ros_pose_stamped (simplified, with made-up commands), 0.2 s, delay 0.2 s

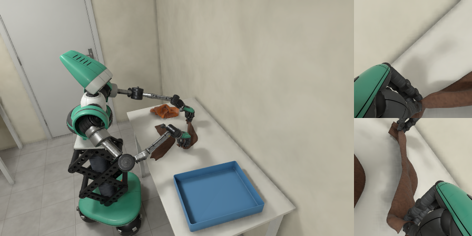R 580 -157 66, 2 1 -100, 76 65 2, 0, tips 15 34 123, 21 46 124, 5 44 124, -12 47 122, -28 49 109. L 687 110 65, 2 0 -100, -99 -10 -2, 0, tips 15 -39 125, 22 -51 126, 5 -49 125, -12 -47 122, -27 -49 109. Base. Camera 375 -1350 1123, 12 81 -57, 99 -16 -3
right_pose: {position: {x: 0.5802, y: -0.1568, z: 0.0657}, orientation: {x: 0.421, y: 0.907, z: 0.007, w: 0.006}}
right_gripper: {position: 0.0000}
right_thumb: {thumb_x: 0.0155, thumb_y: 0.0337, thumb_z: 0.1228}
right_index: {index_x: 0.0211, index_y: 0.0458, index_z: 0.1241}
right_middle: {middle_x: 0.0047, middle_y: 0.0441, middle_z: 0.1241}
right_ring: {ring_x: -0.0124, ring_y: 0.0471, ring_z: 0.1220}
right_little: {little_x: -0.0280, little_y: 0.0486, little_z: 0.1092}
left_pose: {position: {x: 0.6869, y: 0.1100, z: 0.0654}, orientation: {x: -0.741, y: 0.671, z: -0.008, w: 0.008}}
left_gripper: {position: 0.0000}
left_thumb: {thumb_x: 0.0149, thumb_y: -0.0387, thumb_z: 0.1246}
left_index: {index_x: 0.0220, index_y: -0.0511, index_z: 0.1259}
left_middle: {middle_x: 0.0050, middle_y: -0.0491, middle_z: 0.1254}
left_ring: {ring_x: -0.0124, ring_y: -0.0472, ring_z: 0.1219}
left_little: {little_x: -0.0271, little_y: -0.0489, little_z: 0.1093}
base: {forward: 0.0000, left: 0.0000, turn_left: 0.000}

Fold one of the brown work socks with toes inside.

right_pose: {position: {x: 0.5305, y: -0.1632, z: 0.1060}, orientation: {x: 0.380, y: 0.925, z: 0.003, w: 0.004}}
right_thumb: {thumb_x: 0.0213, thumb_y: 0.0728, thumb_z: 0.1017}
right_index: {index_x: 0.0174, index_y: 0.0232, index_z: 0.1108}
right_middle: {middle_x: 0.0052, middle_y: 0.0339, middle_z: 0.1177}
right_ring: {ring_x: -0.0124, ring_y: 0.0470, ring_z: 0.1220}
right_little: {little_x: -0.0279, little_y: 0.0486, little_z: 0.1092}
left_pose: {position: {x: 0.6142, y: 0.1152, z: 0.1064}, orientation: {x: -0.767, y: 0.642, z: -0.002, w: -0.002}}
left_gripper: {position: 0.0004}
left_thumb: {thumb_x: 0.0214, thumb_y: -0.0841, thumb_z: 0.0966}
left_index: {index_x: 0.0175, index_y: -0.0237, index_z: 0.1108}
left_middle: {middle_x: 0.0049, middle_y: -0.0348, middle_z: 0.1171}
